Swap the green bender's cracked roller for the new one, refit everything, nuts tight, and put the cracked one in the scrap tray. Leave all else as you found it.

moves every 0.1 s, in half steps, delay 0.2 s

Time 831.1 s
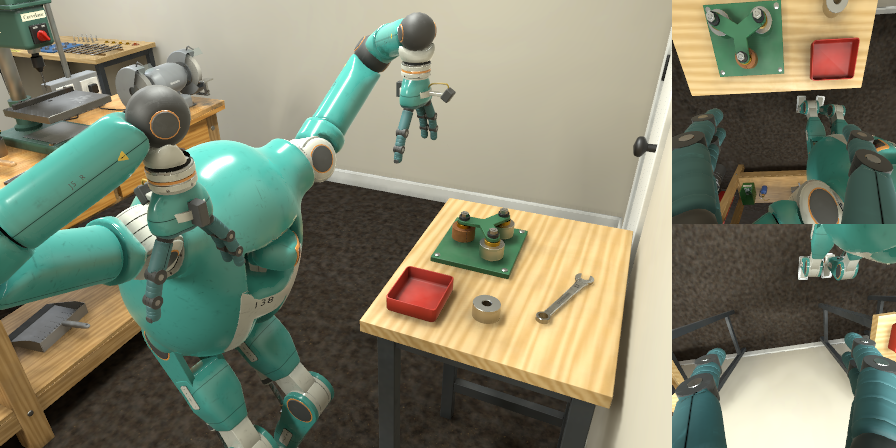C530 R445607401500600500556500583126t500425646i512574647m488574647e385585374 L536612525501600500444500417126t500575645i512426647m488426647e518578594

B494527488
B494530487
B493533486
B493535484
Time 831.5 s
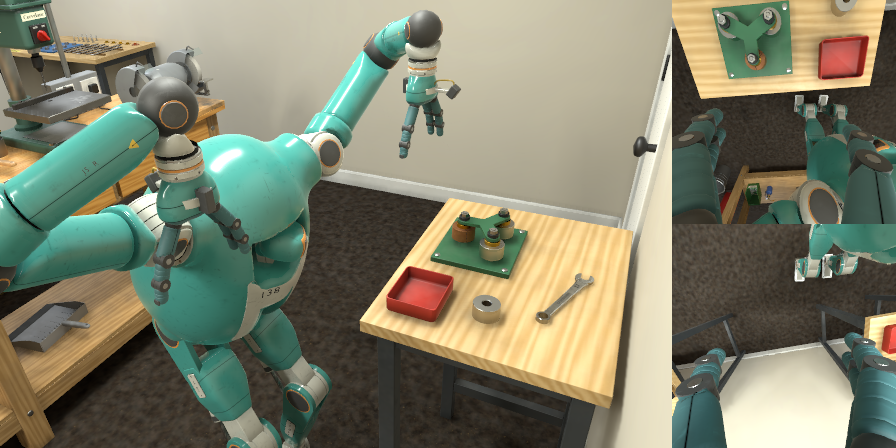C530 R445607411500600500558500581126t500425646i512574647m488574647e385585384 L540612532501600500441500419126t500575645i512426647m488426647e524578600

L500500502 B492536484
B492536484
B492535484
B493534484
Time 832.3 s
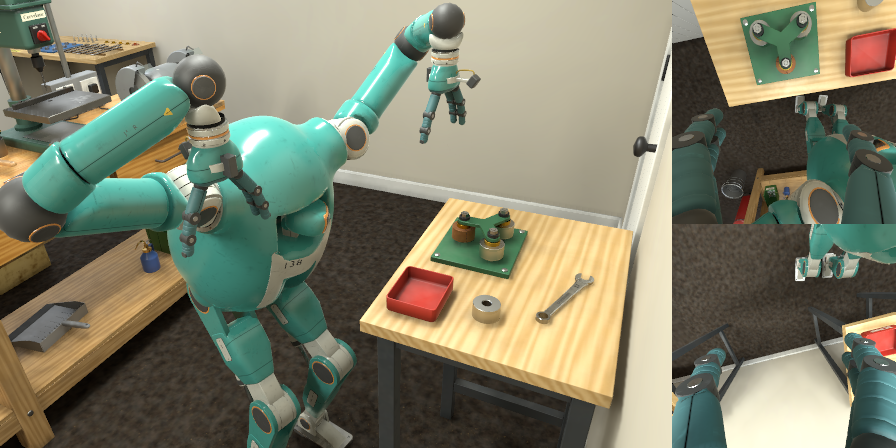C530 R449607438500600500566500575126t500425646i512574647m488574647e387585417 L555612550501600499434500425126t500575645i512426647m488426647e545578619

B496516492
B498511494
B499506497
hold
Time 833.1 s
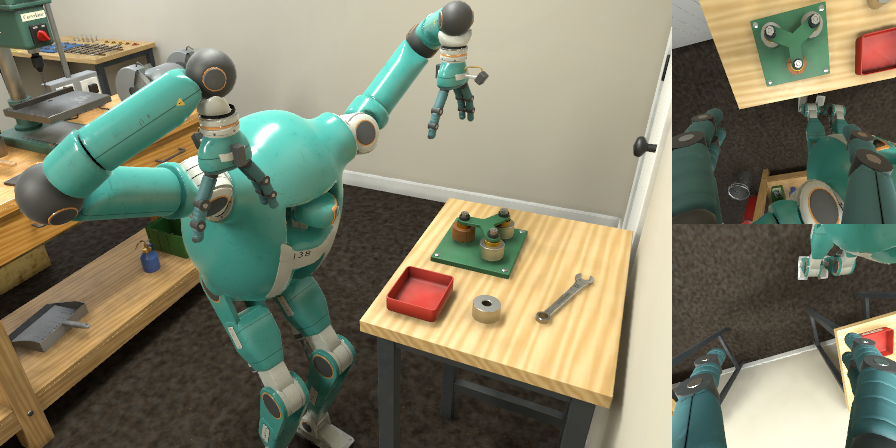C530 R451607446500600500568500573126t500425646i512574647m488574647e388585429 L560612555501600499432500427126t500575645i512426647m488426647e553578625

hold
hold
hold
hold
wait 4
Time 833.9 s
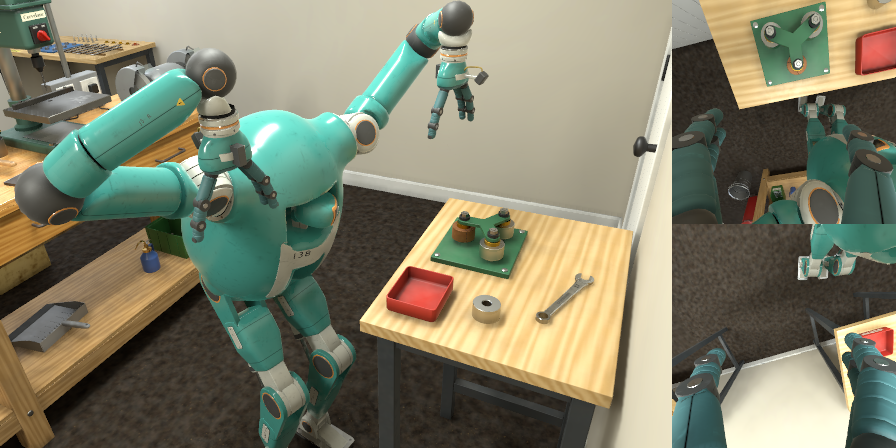C530 R451607446500600500568500573126t500425646i512574647m488574647e388585429 L560612555501600499432500427126t500575645i512426647m488426647e553578625

hold
L500498500t500496500i500504500m500504500
L500496500t500488500i500512500m500512500
Lt500488500i500512500m500512500
Lt500490500i500511500m500511500
Lt500493500i500511500m500511500
Lt500494500i500511500m500511500
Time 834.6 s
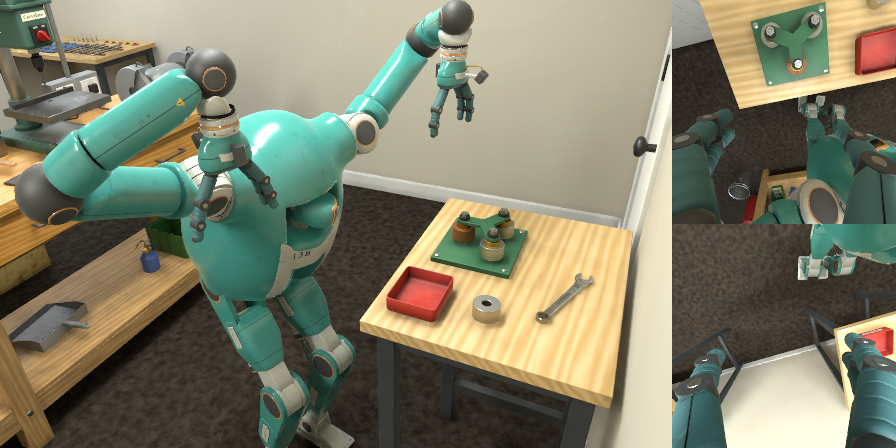C530 R451607446500600500568500573126t500425646i512574647m488574647e388585429 L560611555501600499432500427109t500564646i512438647m488438647e553578625

Lt500495500i500511500m500511500
Lt500494500i500511499m500511499
Lt500493499i500511494m500511494
Lt500492500i500512490m500512490
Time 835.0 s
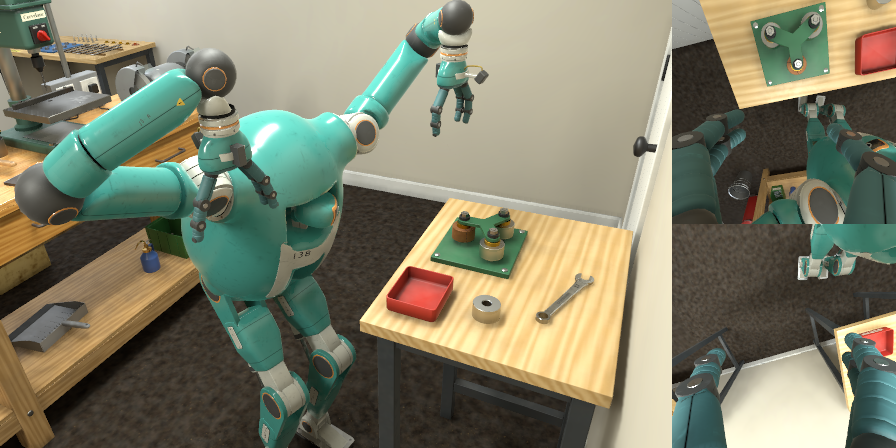C530 R451607446500600500568500573126t500425646i512574647m488574647e388585429 L560611555501600499432500427089t500556646i512450647m488450647e553578625

Lt500491499i500513485m500513485
Lt500491496i500511489m500511489
L502502502500504500500t500491492i500510493m500510493
L507504503498508500500t500491489i500510498m500510498e503508506
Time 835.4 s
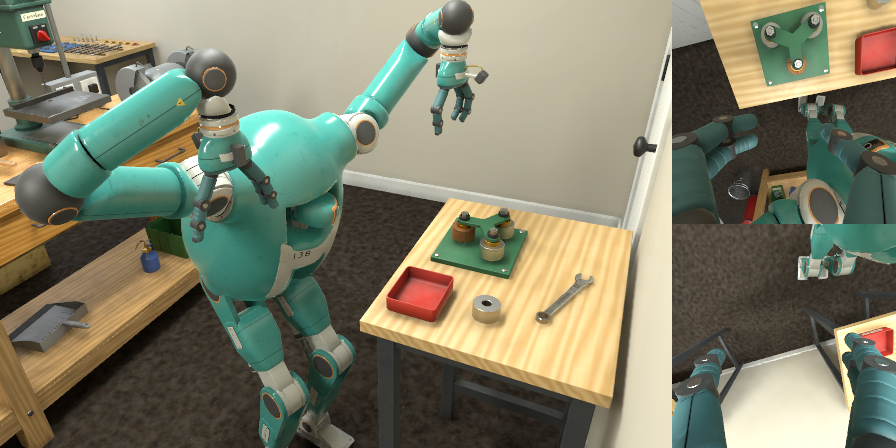C530 R451607446500600500568500573126t500425646i512574647m488574647e388585429 L560611555501600499432500427063t500547645i512467635m488467635e553578625

L511508504496514501500t500488487i500506499m500506499e503510507
L513510504496518501500t500490491i500505500m500505500e504514509
L515512503496524503500t500492495i500504500m500504500e508518509
L517516503494530503500t500494499i500503500m500503500e510522510
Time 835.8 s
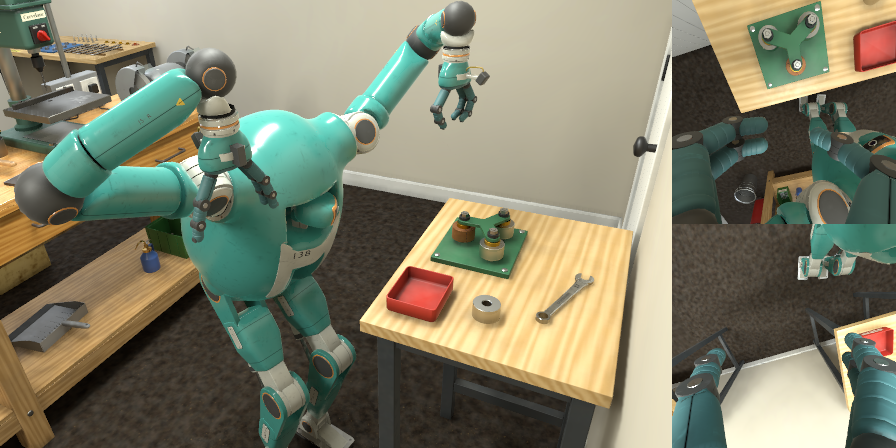C530 R451607446500600500568500573126t500425646i512574647m488574647e388585429 L562612556500600498426499433039t500533632i512477630m488477630e554579626

L519520502494534501500t500495500e512524510
L518524501494538501500e514526508
L518526497494544501500t500495499i500502499m500502499e517528505
L519526494492548502500t500498500i500501500m500501500e519530502
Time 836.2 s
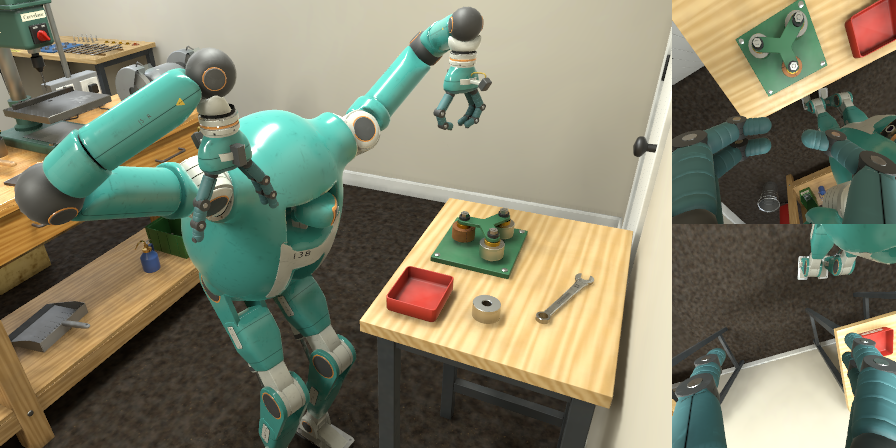C530 R451607446500600500568500573126t500425646i512574647m488574647e388585429 L565616556498600494413495452028t500525629i512480630m488480630e556584628

L517528491492552500500t500497499i500503499m500503499e522530498
L513532485494556499500t500499501i500499501m500499501e525528493
L510532480496560499500t500499500e526524487
L510532476495562497500
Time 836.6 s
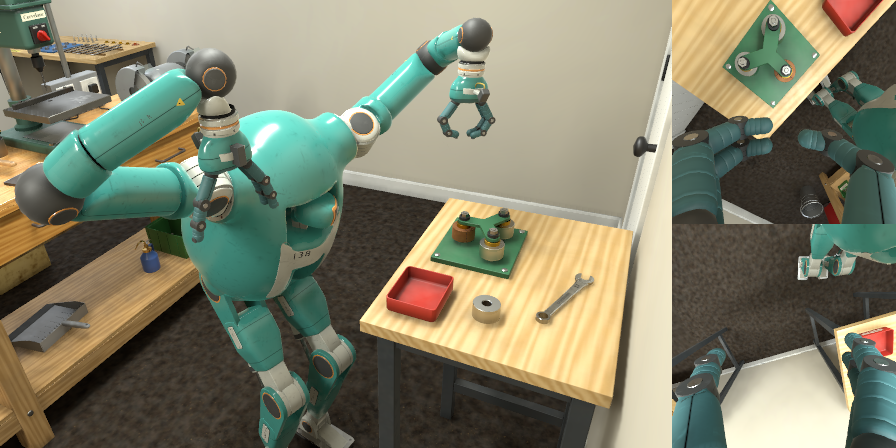C530 R451607446500600500568500573126t500425646i512574647m488574647e388585429 L569622554495599490401494488023t500522629i512482630m488482630e560590629

L507530474495564497500i500499500m500499500e525524481
L503528473495566495500e524516477
L500526469497566494500e523508473
L498524470499564494500e521504473
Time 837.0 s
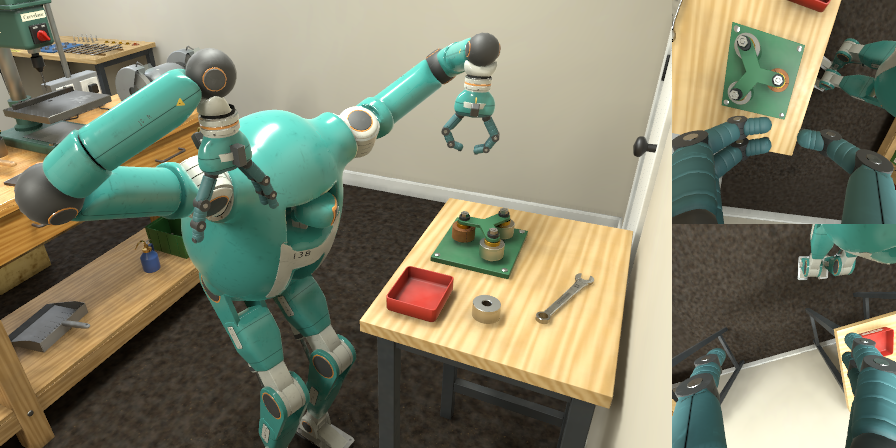C530 R451607446500600500568500573126t500425646i512574647m488574647e388585429 L571629549492599490406496535024t500521629i512480631m488480631e566596625

L499520472501562494500e521500470
L497520474501558494500e517496470
L495516476501554494500e513494473
L496514478502550491500e512492475
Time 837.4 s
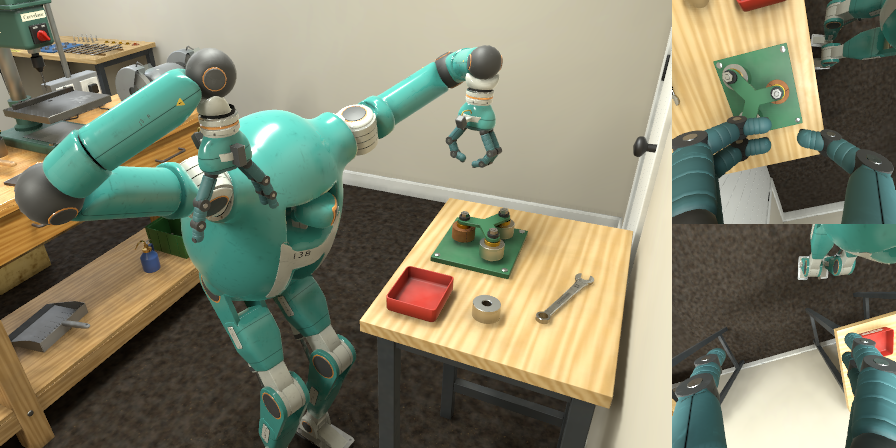C530 R451607446500600500568500573126t500425646i512574647m488574647e388585429 L570634542493600494433500574024t500521629i512480631m488480631e571597619

L497510482503544493500e510490476
L497508484503538493500e507490482
L498508488503532495500e505492485
L498504492503524495500e504494489
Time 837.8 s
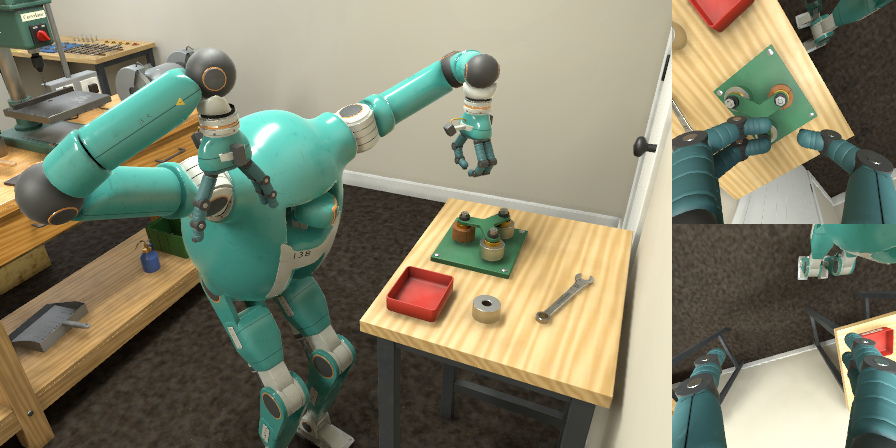C530 R451607446500600500568500573126t500425646i512574647m488574647e388585429 L569636538497600498463501593024t500521629i512480631m488480631e574595613

L499502494502516498500e502494491
L499502496502510500500
L500502498500504500500
hold
